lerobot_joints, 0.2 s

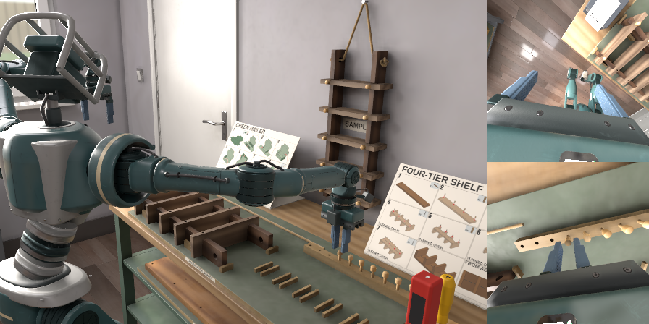R joints 89 81 -97 59 -86 83 2, 387 -662 83, 0 0 -100, -40 -91 0, 22. L joints 149 46 -125 98 -52 97 -138, 408 254 356, 0 0 -100, 0 -100 0, 110. Torso joints 353. Base. Camera -692 -939 643, 84 46 -28, 48 -88 0
{"right_j1.pos": 89.2, "right_j2.pos": 80.9, "right_j3.pos": -96.8, "right_j4.pos": 59.2, "right_j5.pos": -86.5, "right_j6.pos": 83.5, "right_j7.pos": 1.9, "right_grip.pos": 20, "left_j1.pos": 148.8, "left_j2.pos": 46.1, "left_j3.pos": -125.0, "left_j4.pos": 98.2, "left_j5.pos": -51.6, "left_j6.pos": 96.9, "left_j7.pos": -137.9, "left_grip.pos": 100, "t1.pos": 352.7, "forward.pos": 0.0, "left.pos": 0.0, "turn_left.pos": 0.0}

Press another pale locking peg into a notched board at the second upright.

{"right_j1.pos": 87.7, "right_j2.pos": 80.7, "right_j3.pos": -97.2, "right_j4.pos": 58.9, "right_j5.pos": -85.6, "right_j6.pos": 81.7, "right_j7.pos": 1.8, "right_grip.pos": 20, "left_j1.pos": 148.8, "left_j2.pos": 46.1, "left_j3.pos": -125.0, "left_j4.pos": 98.2, "left_j5.pos": -51.6, "left_j6.pos": 96.9, "left_j7.pos": -137.9, "left_grip.pos": 100, "t1.pos": 352.7, "forward.pos": 0.0, "left.pos": -0.1, "turn_left.pos": 0.0}
